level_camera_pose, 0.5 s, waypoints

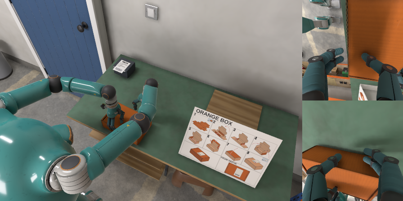R -51 1102 784, -26 97 -4, 91 23 -36, 53, tips 0 -36 146, 12 35 146, -12 34 147. L -177 1066 660, 11 97 -21, 51 12 85, 43, tips 0 31 145, 12 -30 146, -12 -29 146. Base. Camera 1161, 1 79 62, 100 -1 0
R487776446474597496591523464053t500500500i500500500m500500500 L456767415511597479551512585043t500500500i500500500m500500500 B500500500

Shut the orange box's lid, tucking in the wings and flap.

R487775446474597496591523464052t500502500i500498500m500498500 L455768414509597476551516584054t500505502i500498501m500498501
